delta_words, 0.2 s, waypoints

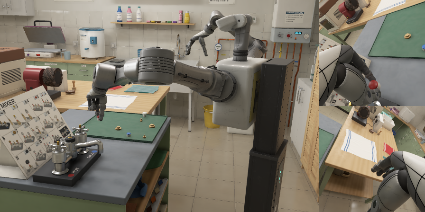R 232 226 1919, 0 100 0, -86 0 52, 104, tips 9 -10 133, 25 112 135, 7 113 135, -11 113 131. L -251 424 1264, 0 100 0, 54 0 -84, 7, tips 16 -34 134, 17 -66 135, 7 -48 68, -11 -46 60. Base. Camera 1464, 0 28 96, 100 -2 0

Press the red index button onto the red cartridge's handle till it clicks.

R right 0 tipaway 0 L left 25 up 3 near 48 tipnear 1 ccw 10 close 7t499491498i501509497m500500500r500501500 B500500500
